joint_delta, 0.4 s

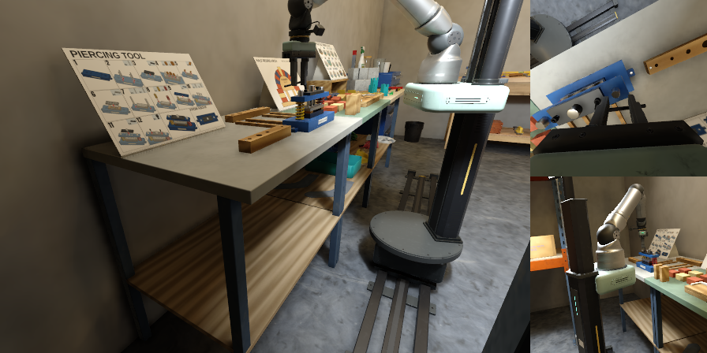R joints -12 48 29 76 -24 62 -95, 583 306 982, 0 0 -100, 65 76 0, 33. Torso joints 563. Base. Camera 523 1250 1020, 18 -91 -38, -98 -18 -3

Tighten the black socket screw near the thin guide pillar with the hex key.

R587479525553482477347500 B500500500
